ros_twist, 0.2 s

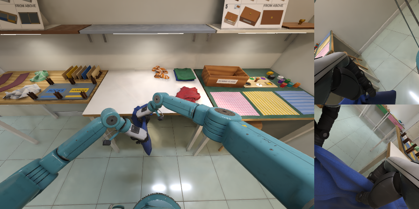R 542 76 783, 0 0 -100, 8 100 0, 1, tips 16 33 125, 22 49 125, 9 50 126. L 401 80 803, 2 0 -100, 7 100 0, 0, tips -3 -51 118, 18 -29 115, 4 -57 130. Base. Head -1 46. Camera 160 -1 1339, 70 -1 -72, -2 -100 0

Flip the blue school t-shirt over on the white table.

right_twist: {linear: {x: -0.006, y: 0.003, z: 0.008}, angular: {x: 0.00, y: 0.00, z: 0.00}}
right_gripper: {position: 0.000}
right_thumb: {thumb_x: 0.000, thumb_y: 0.000, thumb_z: 0.000}
right_index: {index_x: 0.000, index_y: 0.000, index_z: 0.000}
right_middle: {middle_x: 0.000, middle_y: 0.000, middle_z: 0.000}
left_twist: {linear: {x: -0.012, y: 0.000, z: -0.014}, angular: {x: 0.00, y: 0.00, z: 0.00}}
left_gripper: {position: 0.000}
left_thumb: {thumb_x: 0.000, thumb_y: 0.000, thumb_z: 0.000}
left_index: {index_x: 0.000, index_y: 0.000, index_z: 0.000}
left_middle: {middle_x: 0.000, middle_y: 0.000, middle_z: 0.000}
cmd_vel: {linear: {x: 0.000, y: 0.000}, angular: {z: 0.00}}
head: {pan: 0.00, tilt: 0.00}
